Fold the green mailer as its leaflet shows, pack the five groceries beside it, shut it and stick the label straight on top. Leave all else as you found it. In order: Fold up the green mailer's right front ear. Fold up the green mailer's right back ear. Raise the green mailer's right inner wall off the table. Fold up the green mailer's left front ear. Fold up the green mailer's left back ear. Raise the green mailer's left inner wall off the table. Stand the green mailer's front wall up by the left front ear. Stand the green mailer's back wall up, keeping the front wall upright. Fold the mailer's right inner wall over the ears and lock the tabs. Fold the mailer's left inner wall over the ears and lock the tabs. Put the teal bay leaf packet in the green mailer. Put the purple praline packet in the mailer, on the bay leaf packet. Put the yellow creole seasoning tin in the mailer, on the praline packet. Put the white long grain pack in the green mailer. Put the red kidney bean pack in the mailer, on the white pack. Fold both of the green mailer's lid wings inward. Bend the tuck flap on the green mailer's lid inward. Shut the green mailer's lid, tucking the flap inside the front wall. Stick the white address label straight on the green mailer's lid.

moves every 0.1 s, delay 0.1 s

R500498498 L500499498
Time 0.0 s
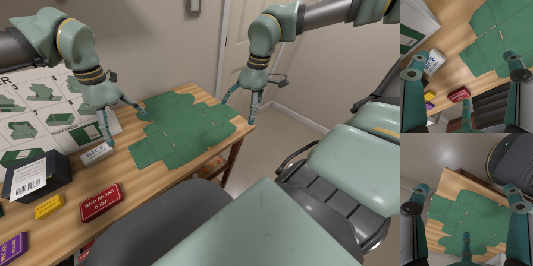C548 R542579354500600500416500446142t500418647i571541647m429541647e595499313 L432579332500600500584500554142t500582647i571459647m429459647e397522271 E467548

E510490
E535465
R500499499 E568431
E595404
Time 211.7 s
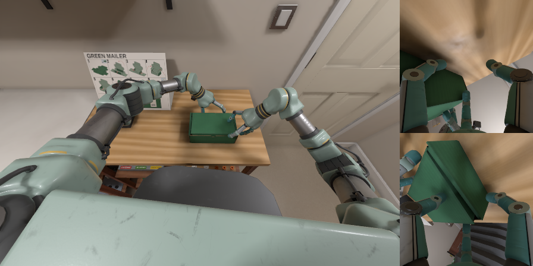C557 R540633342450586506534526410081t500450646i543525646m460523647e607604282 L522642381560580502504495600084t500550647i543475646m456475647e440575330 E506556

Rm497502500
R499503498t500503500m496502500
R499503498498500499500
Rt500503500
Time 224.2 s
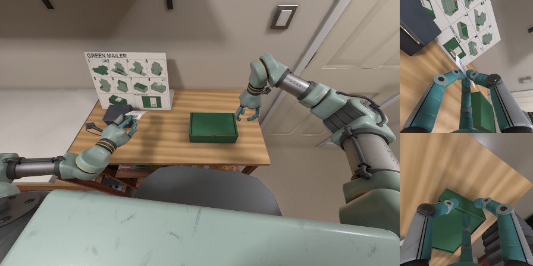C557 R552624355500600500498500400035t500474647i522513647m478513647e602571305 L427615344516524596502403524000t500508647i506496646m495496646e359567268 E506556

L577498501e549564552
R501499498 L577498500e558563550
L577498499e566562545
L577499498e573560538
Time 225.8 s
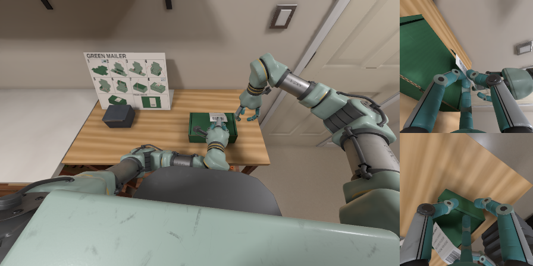C557 R551624354500600500498500400035t500474647i522513647m478513647e601571305 L520617341517524596500403524000t500508647i506496646m495496646e444623299 E506556

hold
hold
L499499499
R500499500 L498499499
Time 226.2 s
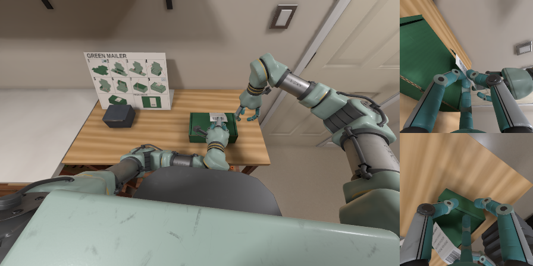C557 R552624354500600500498500400035t500474647i522513647m478513647e601571305 L520617341518524596500403524000t500508647i506496646m495496646e444623299 E506556

hold
L498499499
hold
hold
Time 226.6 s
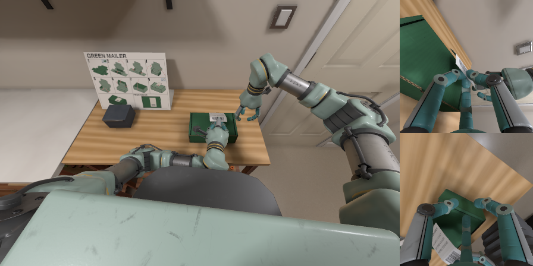C557 R552624355500600500498500400035t500474647i522513647m478513647e601571305 L520617341518524596500403524000t500508647i506496646m495496646e444622299 E506556

R489499499 L500508501500499499500
R480499499 L500517502500499498500
R473499500e481497512 L500522499
R472499501e481495512 L499521496
R472499501 L498519493
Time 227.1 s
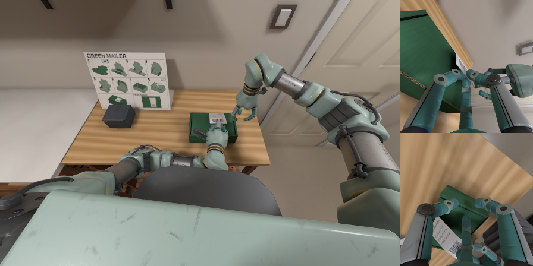C557 R546624355500600500498500400035t500474647i522513647m478513647e597571307 L520622342517523596498403524000t500508647i506496646m495496646e443623298 E506556

R472499500 L499517493499500500500
R473499500 L499512494492500500500
R472500500 L500507496485500500500
R472500500 L500502499482500500500
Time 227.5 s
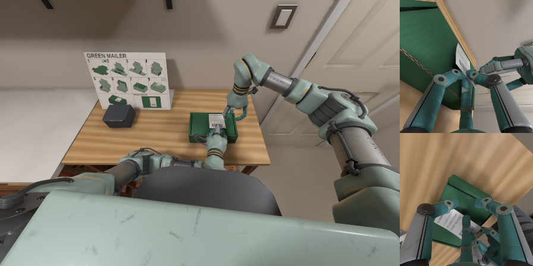C557 R537624355500600500498500400035t500474647i522513647m478513647e591570311 L520629340517526595498404527000t500508647i506496646m495496646e442625296 E506556

R472500500 L499499500483500501500
R473501500 L499498501485500501500e507499500
R474503499e479497508 L499497501486500500500
R477509498 L499497501491500500500
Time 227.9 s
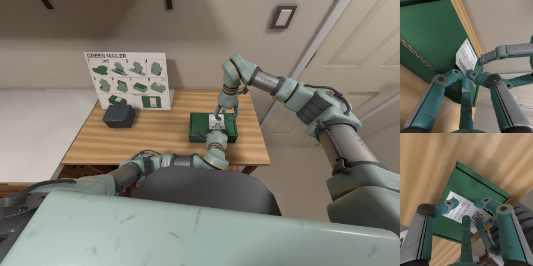C557 R527625356500600500498500400035t500474647i522513647m478513647e583571314 L520630340517545588499411546000t500508647i506496646m495496646e444626294 E506556

R482514496
R488514496
R495512497
R498509499 L500499499
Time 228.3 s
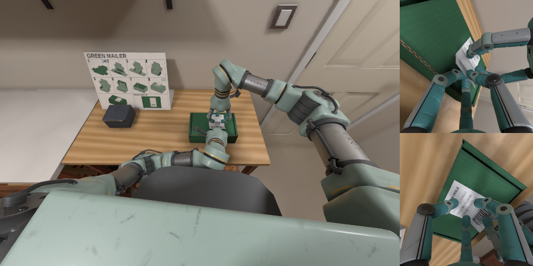C557 R521629355500600500498500400035t500474647i522513647m478513647e578572315 L520630340517552584499415553000t500508647i506496646m495496646e446626294 E506556

R500508499
R500507499
hold
R500506498t500498501i501500500
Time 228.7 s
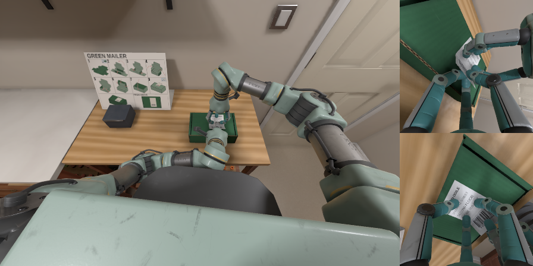C557 R520631356500600501498501400035t500475646i522513646m478513646e578573316 L520630341517552584499415553000t500508647i506496646m495496646e446626294 E506556

hold
Rt500497501
Lt500503499
Ri501500501 Lt500505500
Rt500496502 Lt500505499
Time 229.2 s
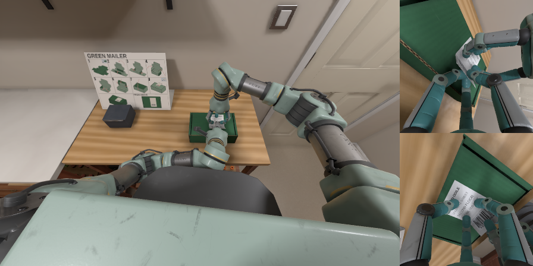C557 R520631356500600501498501400035t500475646i522513646m478513646e578574316 L520630341517552584499415553000t500511647i506498646m495498645e446626295 E506556

Lt500505499
Lt500505499i485505490
Lt500505499
Rt500495502 Lt500505499
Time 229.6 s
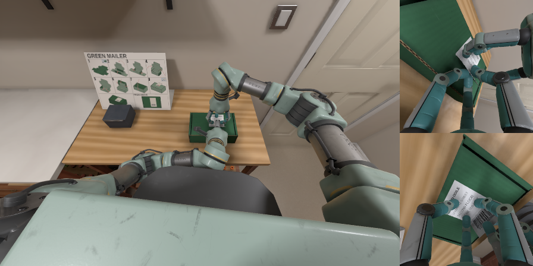C557 R520631356500600501498501400035t500475646i522513646m478513646e578573316 L520630341517552584499415553004t500518646i506501645m495502644e446626295 E506556

Ri502500501 Lt500505499
Ri502501501 Lt500508501
R500506498499500500500t500495503 Lt500509501
Rm499500501 Lt500507501
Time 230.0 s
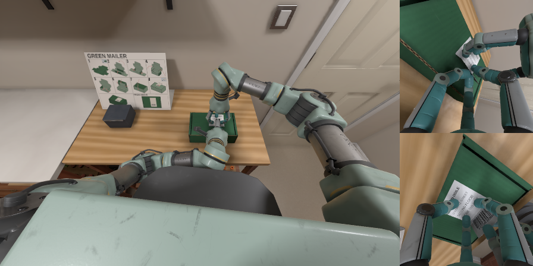C557 R520631356500600501498501400035t500475646i522513646m478513646e578574316 L520630341517552584499415553010t500526646i505503644m495503644e446626295 E506556

Rt500494503 Lt500504500
R500506498
hold
Rt500493502
hold
Rm500500499 L499499500
Rt500493502
Rt500492502
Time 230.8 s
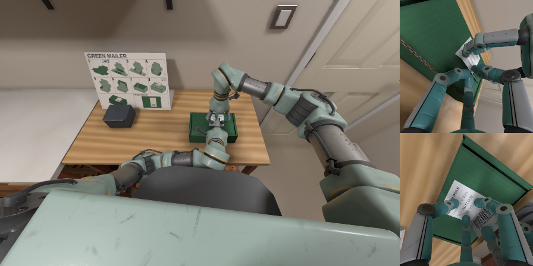C557 R520631356500600501498501400035t500475646i523513647m477513647e578574316 L520630341517552584499415553013t500532646i505503644m495503644e446626295 E506556

hold
Rt500492503
hold
hold
Rt500492503i501502500 L499499497
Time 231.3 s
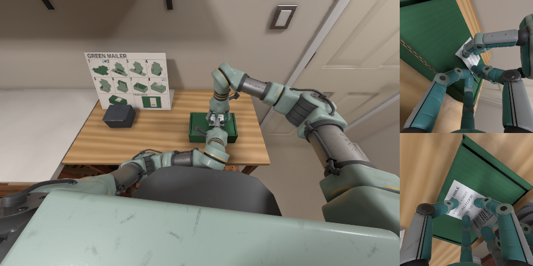C557 R520631356500600501498501400036t500475646i523512647m477513646e578574316 L520630341517552584499415553013t500532646i505503644m495503644e446626295 E506556

L499499494
L499499492
Rt500491503 L500499491
L500498491
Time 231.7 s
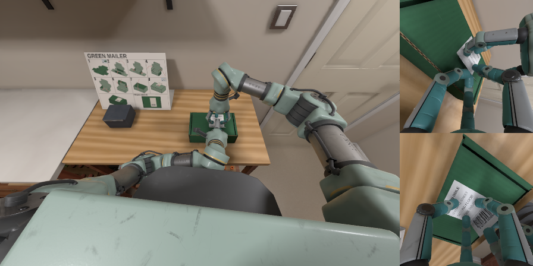C557 R520631356500600501498501400036t500475646i523514647m477513646e578574316 L520630339517552584499415553013t500532646i505503644m495503644e446627294 E506556

L500498491
L499498492
L499498491
Rm500500501 L499495486
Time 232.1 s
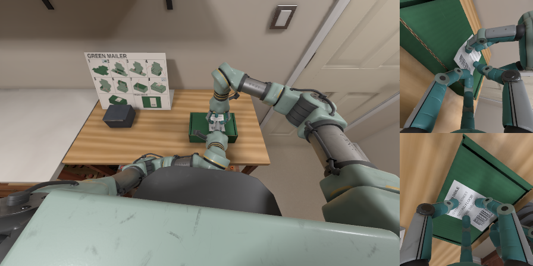C557 R520631356500600501498501400036t500475646i523514647m477513646e578574316 L520629336517552584499415553013t500532646i505503644m495503644e447628291 E506556

Rt500490504i500500501 L499492481
L499492484
hold
Rt500491503
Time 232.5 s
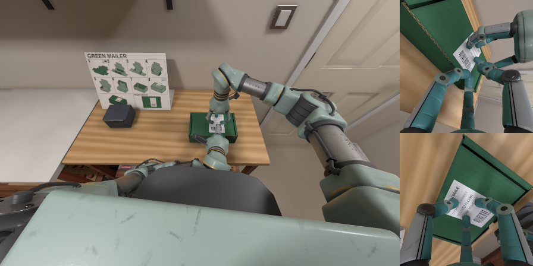C557 R520631356500600502498502400037t500474647i523514647m477513647e578574316 L520627331517552584499415553013t500532646i505503644m495503644e449631287 E506556

Ri499499499
hold
R500505499t500492502 L498499500t500492500i502494499m499494499
R500499499 L492497497507501501500t500496500i521485503m479485503
R500492498 L484495495514502502500m479485503
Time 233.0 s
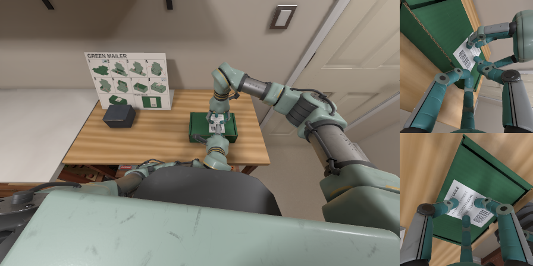C557 R520631356500600502498502400036t500474647i522513646m477513647e578574316 L520627331517552584499415553012t500530647i506502644m494502644e449631287 E506556

R500487494t500493502 L478493494519503503500i515488503m484488503
R499486486t500499500 L474492495520503503500i506494501
R499490476t500506498 L469492497518502502500e459485516
R499497470t500507498 L462492499514502501500i500499500m500499500e454483515
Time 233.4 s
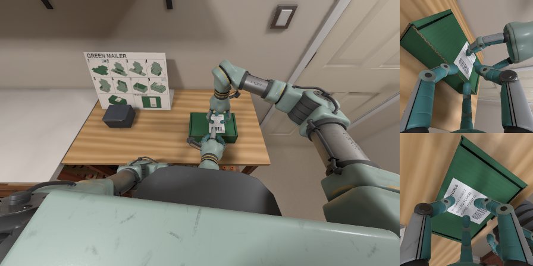C557 R520628354500600500498500400041t500467649i522513646m477513647e579572315 L513625329518536592503407536039t500528647i524487647m476487647e439629289 E506556

R500505476 L453494504508501501500e445479513
R500512486 L445496508e438475509
R500514495 L440497511e434470506
R500514498 L439497512e432464503
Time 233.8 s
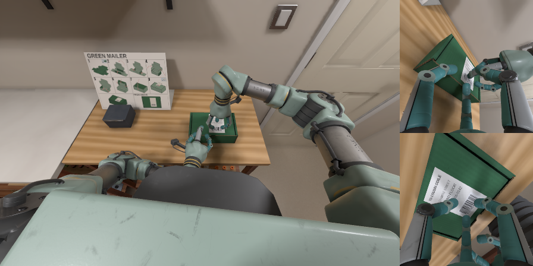C557 R520629346500600500498500400036t500474647i522513646m477513647e582574314 L498623330519524595505403524040t500528647i525486647m476486647e421623293 E506557

R500509498 L439497511e432459500
L440497511e434454496
L440497511e436450492
R500504498t500499501 L443497511e442450488
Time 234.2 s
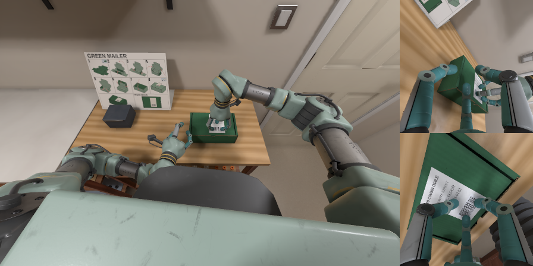C557 R520631346500600501498501400035t500475646i522513646m477513647e583576314 L476622335519524595505403524040t500528647i525486647m476486647e397609294 E506556

R500494498m500501500 L460498507e461463490
R502483498
R512469498t500499501 L496498500
R527462498
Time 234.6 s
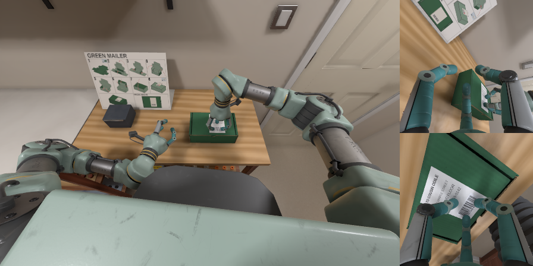C557 R521630346500600500498500400036t500474647i522513646m477513647e583574314 L461622338519524595504403524040t500528647i525486647m476486647e382595290 E506556

R545470498
R558483497t500501499
R566493498e549494475
R569496498e547498472
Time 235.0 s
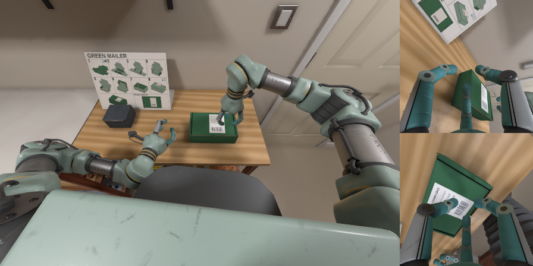C557 R533620345500600500498500400036t500474647i522513646m477513647e595567310 L461622338519524595504403524040t500528647i525486647m476486647e382595290 E506556

R569497498e545496470
R565497497
R545498497 L500499499
R522498498
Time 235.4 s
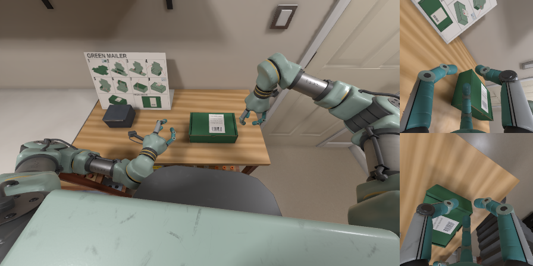C557 R557619345500600500498500400036t500474646i522513646m477513647e611565300 L461622338519524595505403524040t500528647i525486647m476486647e381595290 E506556

hold
hold
hold
R500499499
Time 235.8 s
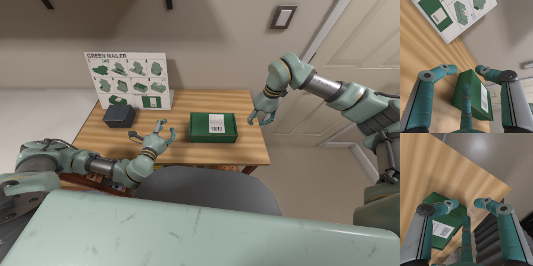C557 R563619345500600500498500400036t500474646i522513646m477513647e614564297 L461622338519524595505403524040t500528647i525486647m476486647e381595290 E506556

hold
L501498498
R501499498 L502498498
hold
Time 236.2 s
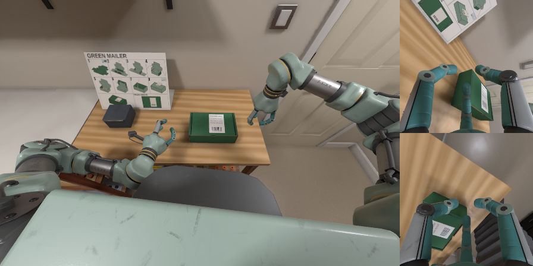C557 R563619345500600500498500400036t500474646i522513646m477513647e614564297 L461622338519524595505403524040t500528647i525486647m476486647e381595290 E506556

hold
R500499499
hold
hold
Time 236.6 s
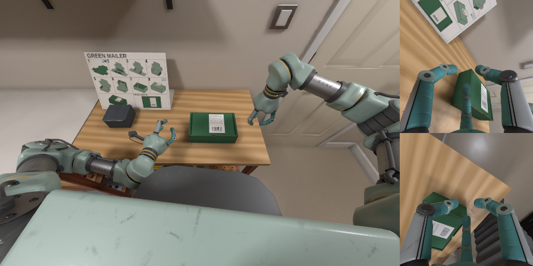C557 R563619345500600500498500400036t500474646i522513646m477513647e614564297 L461622338519524595505403524040t500528647i525486647m476486647e382596290 E506556

hold
hold
hold
hold
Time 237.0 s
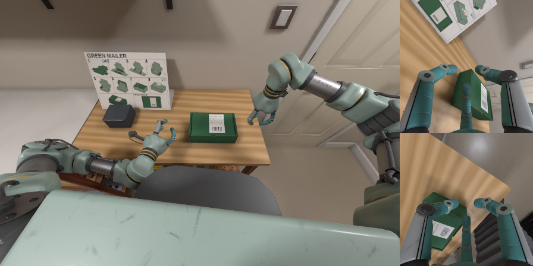C557 R563619345500600500498500400036t500474646i522513646m477513647e614564297 L461622338519524595505403524040t500528647i525486647m476486647e382596290 E506556

done
